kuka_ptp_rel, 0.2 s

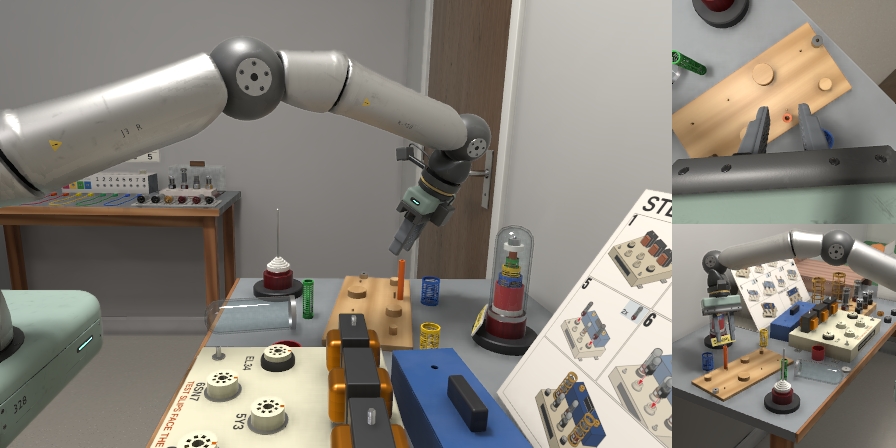R joints -21 61 1 46 23 88 57, 618 321 918, -36 30 -88, 64 77 0, 31. Torso joints 483. Camera 458 -465 1125, 5 98 -21, 100 -4 2

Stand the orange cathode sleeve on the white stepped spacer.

PTP_REL {A1 -0.02, A2 0.36, A3 0.00, A4 -0.53, A5 0.00, A6 0.16, A7 0.08}
